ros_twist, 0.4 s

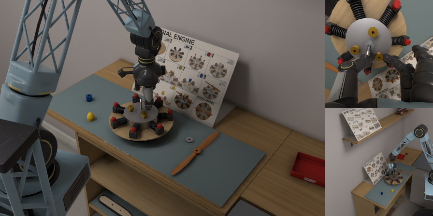R 587 -147 1017, 7 2 -100, 90 42 7, 19, tips 0 -22 176, 30 95 176, 0 21 178, -30 95 176. Base. Camera -526 -553 1844, 77 24 -59, 31 -95 1

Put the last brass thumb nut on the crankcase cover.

twist: {linear: {x: 0.000, y: 0.002, z: -0.002}, angular: {x: 0.04, y: 0.04, z: 1.52}}
gripper: {position: 0.023}
thumb: {thumb_x: 0.000, thumb_y: -0.004, thumb_z: 0.001}
index: {index_x: 0.000, index_y: 0.000, index_z: 0.000}
middle: {middle_x: 0.000, middle_y: 0.008, middle_z: -0.002}
ring: {ring_x: 0.000, ring_y: 0.000, ring_z: 0.000}
cmd_vel: {linear: {x: 0.000, y: 0.000}, angular: {z: 0.000}}
